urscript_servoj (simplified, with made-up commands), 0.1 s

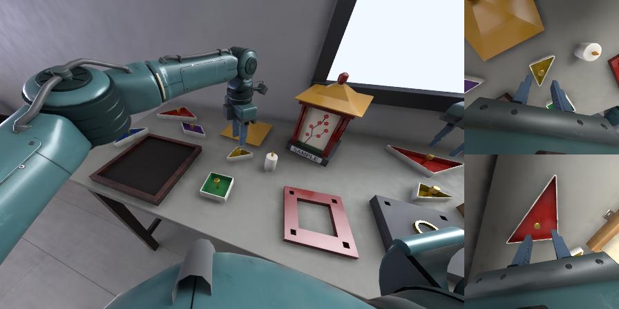R joints 125 77 -124 44 -85 95 -137, 359 -715 886, 0 0 -100, -98 -21 0, 38. L joints 103 -12 -98 49 107 -90 -16, 509 -107 894, 0 -1 -100, -97 -25 0, 38. Torso joints 250. Base. Head -10 42. Camera 111 -14 1185, 73 -13 -67, -17 -99 0
right: servoj([2.1735, 1.3481, -2.1559, 0.7755, -1.4892, 1.6653, -2.3905])
right: rq_move(166)
left: servoj([1.8045, -0.2099, -1.7066, 0.8475, 1.8661, -1.5760, -0.2706])
left: rq_move(166)
set_torso([0.250])
set_base([0.000, 0.000, 0.0000])
set_head([-0.1731, 0.7321])

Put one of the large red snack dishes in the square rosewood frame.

right: servoj([2.1183, 1.3123, -2.1568, 0.7074, -1.4468, 1.6389, -2.4247])
left: servoj([1.7747, -0.2075, -1.7169, 0.8584, 1.8470, -1.5514, -0.2644])
set_base([0.000, 0.000, -0.0001])
